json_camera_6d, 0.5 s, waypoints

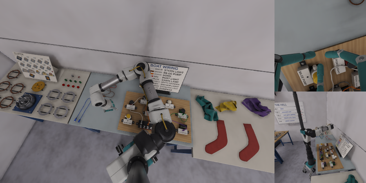R -211 154 1010, 19 34 92, 79 -61 6, 24, tips 0 -19 200, 16 10 199, -16 10 199. Base. Camera 1101, 0 -46 -89
{"arm": {"position": [-0.211, 0.154, 1.010], "rotation": [-0.578, -0.720, 0.384, 0.794, -0.606, 0.058], "gripper": 0.024, "thumb": [0.000, -0.019, 0.200], "index": [0.016, 0.010, 0.199], "middle": [-0.016, 0.010, 0.199]}, "base": [0.000, 0.000, 0.000]}

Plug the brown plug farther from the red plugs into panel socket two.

{"arm": {"position": [-0.297, 0.036, 1.076], "rotation": [-0.154, -0.877, 0.455, 0.966, -0.038, 0.255], "gripper": 0.024, "thumb": [0.000, -0.018, 0.200], "index": [0.015, 0.010, 0.199], "middle": [-0.016, 0.010, 0.199]}, "base": [0.000, 0.000, 0.000]}
